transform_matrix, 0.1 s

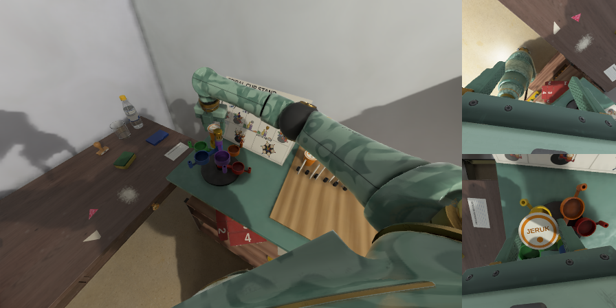R 614 -144 171, 12 -9 -99, -61 -79 0, 61. L 361 387 346, 0 0 -100, 89 -45 0, 110. Base. Camera 124 -28 578, 62 -24 -75, -36 -93 0
right matrix: 0.782 -0.611 0.124 0.614 -0.604 -0.792 -0.090 -0.144 0.153 -0.004 -0.988 0.171; gripper: 0.061
left matrix: 0.455 0.891 0.002 0.361 0.891 -0.455 -0.002 0.387 -0.001 0.003 -1.000 0.346; gripper: 0.110
base: 0.000 0.000 0.000

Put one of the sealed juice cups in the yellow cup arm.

right matrix: 0.785 -0.607 0.123 0.613 -0.601 -0.795 -0.087 -0.145 0.151 -0.005 -0.989 0.163; gripper: 0.057
left matrix: 0.455 0.891 0.003 0.361 0.891 -0.455 -0.002 0.387 0.000 0.004 -1.000 0.347
